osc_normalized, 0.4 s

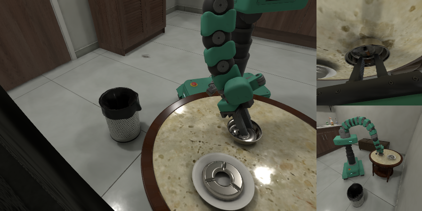R 260 575 532, -36 44 -82, -77 -63 0, 26. Camera 576 913 976, -10 -74 -67, -99 16 -3

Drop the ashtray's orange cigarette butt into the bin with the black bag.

[-0.014, 0.018, -0.056, 0.000, 0.000, 0.000, 0.52]
